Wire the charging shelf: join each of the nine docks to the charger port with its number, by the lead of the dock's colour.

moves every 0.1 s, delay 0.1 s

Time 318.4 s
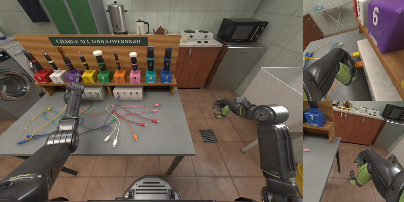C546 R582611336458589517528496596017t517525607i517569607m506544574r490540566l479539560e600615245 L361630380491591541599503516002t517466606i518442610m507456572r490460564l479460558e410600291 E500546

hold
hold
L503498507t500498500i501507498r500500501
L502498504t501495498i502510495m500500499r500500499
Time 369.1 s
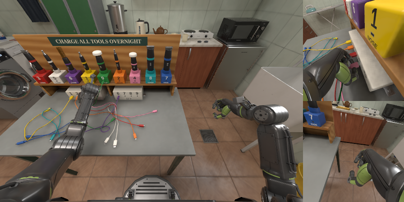C546 R581611336458589516528496596017t517525607i517569607m506544574r490540566l479539560e599615244 L384630382495590543600503505006t518468607i518440609m506454563r490456556l478458550e413606287 E500546

hold
L500499501500503500500t503475483i506525481l500501501
L500499502500505500500t504471478i507528476
L500498504501501500500t504470477i508529475
L501498505501496500500
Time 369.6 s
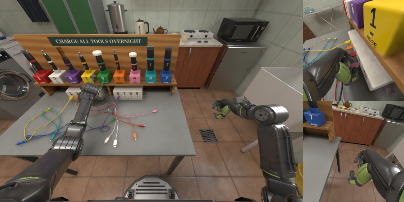C546 R581611336458589516528496596017t517525607i517569607m506544574r490540566l479539560e599615244 L384630382496590543600504501006t519468607i518439609m506454563r490456556l478458551e413606287 E500546

L500498506500499500500
L498499506500503500500
L498500506501500500500t504472479i508531474
L499501505501495499500
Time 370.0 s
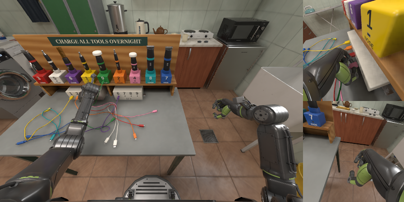C546 R581611336458589516528496596017t517525607i517569607m506544574r490540566l479539560e599615244 L384630384495590544600504503005t518466606i518438609m506454563r490456556l478459551e414605288 E500546

L500501505500492499500
L501500504500492500500
L501499503500498500500
L500498502500505500500
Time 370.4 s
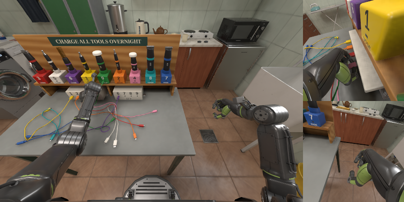C546 R581611336458589516528496596017t517525607i517569607m506544574r490540566l479539560e599615244 L384631384491590543599504513004t517465605i518438609m506454563r490456556l478459551e416603291 E500546

L499498502t504474481
hold
hold
L500499501
